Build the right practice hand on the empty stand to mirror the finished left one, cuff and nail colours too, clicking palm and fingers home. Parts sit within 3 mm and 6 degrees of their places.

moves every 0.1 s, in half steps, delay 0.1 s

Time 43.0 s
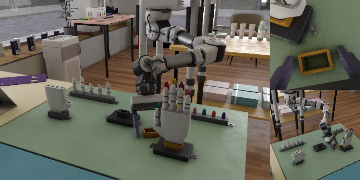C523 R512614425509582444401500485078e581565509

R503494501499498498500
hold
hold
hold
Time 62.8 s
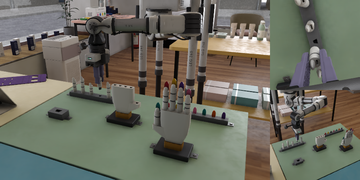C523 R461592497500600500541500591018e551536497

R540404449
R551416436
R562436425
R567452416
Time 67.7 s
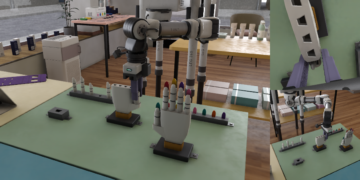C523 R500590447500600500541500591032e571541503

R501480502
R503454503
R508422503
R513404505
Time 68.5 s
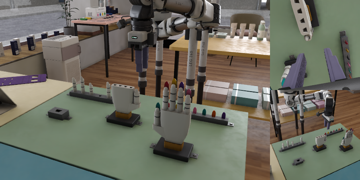C523 R506563450500600500542500591034e571529506

R566412523
R577422525
R590440526
R600458524500498500500e557474559
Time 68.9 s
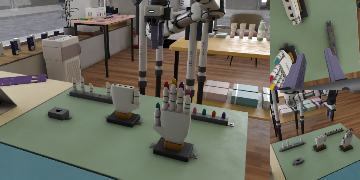C523 R519546455500600500542500591034e577521513

R606486517e559484560
R609510512e559502554
R600542502
R591564495
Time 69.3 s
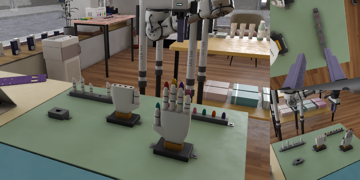C523 R541544458500600500541500591034e589519524

R576582490e540524535
R564594487e534522531
R550600486e527532519
R540606486
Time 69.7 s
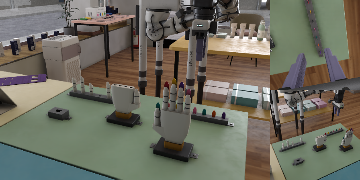C523 R555561456500600500541500591034e597524531

R530610488
R521612489
R514612492
R510610494
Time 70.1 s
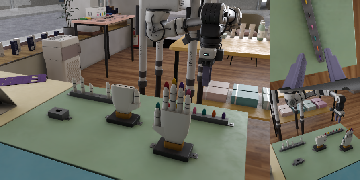C523 R561583453500600500541500591034e602535532

R507598495
R504582498
R500560500
R500544500
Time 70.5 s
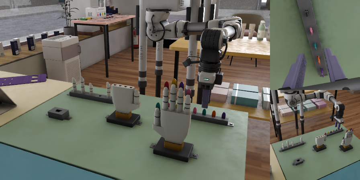C523 R562602453500600500541500591034e604545532

R500524500
R500510500
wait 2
R497502503501500502466
R496504506
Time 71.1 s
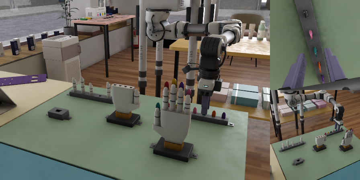C523 R562606453500600500541500591034e604548532

hold
hold
hold
hold
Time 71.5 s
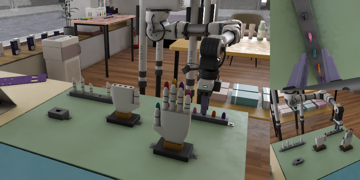C523 R562607453499600500541500591017e605548533

hold
R500498500
R500484500
R496466500
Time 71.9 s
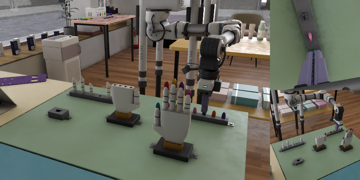C523 R562607453499600500541500591002e605548533

R478446498
R455438495
R430436494
R416438491497500499500
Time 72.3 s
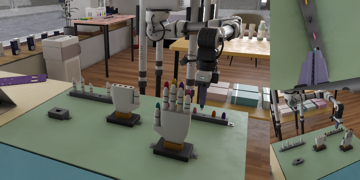C523 R557597453499600500541500591002e603543531

R408442492
R404446492498500501500
R401450491
R401452491498500501500
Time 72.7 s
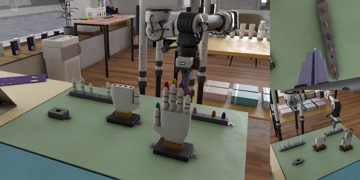C523 R540586452500600499541501591002e595537523

R399456492
R399460492498500501500
R399464490
R403470490498500501500
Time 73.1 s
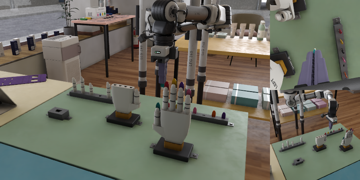C523 R519577450500600498541502591002e583531514

R417482493498500501500
R436496496
R464514497
R485526500
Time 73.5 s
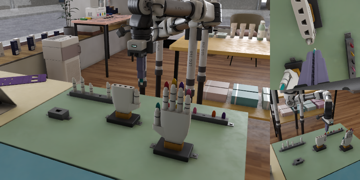C523 R503573449499600497541503591002e572529507

R498522501
hold
hold
hold
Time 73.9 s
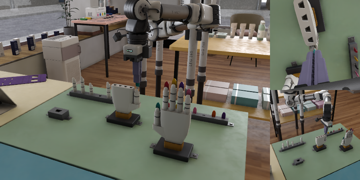C523 R501576449499600497541503591002e571530506

hold
hold
R502500499
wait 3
R499508498
R497516499
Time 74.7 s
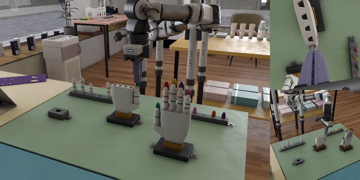C523 R501576448499600497541503591002e571530506

R497522499
R498522501
R500522500
R500524500
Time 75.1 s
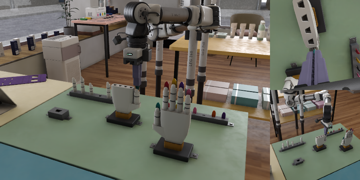C523 R500579448499600497541503591002e571532505

R500518500
hold
R502508499
R502502499
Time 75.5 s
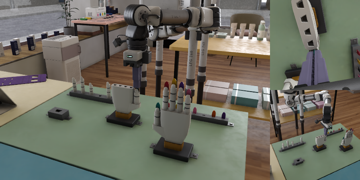C523 R500581448499600497541504591002e571532505

hold
hold
R500500500500500500536
R502500499
